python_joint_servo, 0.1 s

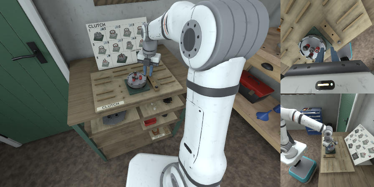R joints -19 19 98 0 63 32, 543 165 122, 0 0 -100, -22 -97 0, 21. Torso joints 401. Camera 1 157 569, 65 6 -76, 10 -100 0
arm.servo_j([-0.329, 0.323, 1.714, 0.002, 1.106, 0.552])
arm.gripper.move(0.021)
torso.move(0.401)

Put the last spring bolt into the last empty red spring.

arm.servo_j([-0.293, 0.305, 1.778, 0.001, 1.060, 0.054])
